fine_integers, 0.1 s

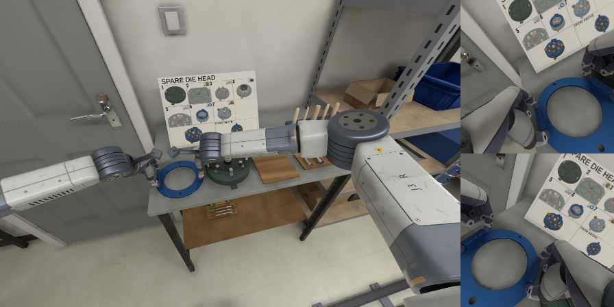R 580 117 878, -4 15 -99, 97 24 0, 30, tips 15 15 124, 15 77 125, 7 43 74, -10 40 66, -21 39 59. L 544 266 879, 4 -19 -98, -97 -24 0, 30, tips 15 -15 124, 15 -77 125, 6 -44 74, -10 -40 66, -21 -39 59. Base. Head 0 43. Camera 133 0 1381, 73 0 -68, 0 -100 0
58045,11748,87845,-18563,-23757,-1478,3032,1454,1494,12409,1495,7740,12518,651,4314,7370,-1002,4046,6581,-2092,3916,5939,54407,26577,87889,23697,-18582,2301,3047,1497,-1499,12434,1546,-7715,12499,582,-4376,7371,-977,-4002,6608,-2136,-3931,5916,0,0,0,-9,7522

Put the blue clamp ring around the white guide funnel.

58040,11755,87851,-18560,-23758,-1475,1328,1543,2495,12267,1580,6673,12382,652,4371,7310,-1002,4046,6381,-2076,3918,5839,54418,26596,87908,23701,-18579,2300,1332,1544,-2621,12293,1605,-6647,12354,582,-4376,7170,-977,-4002,6408,-2124,-3936,5765,6,-23,2,-29,7513
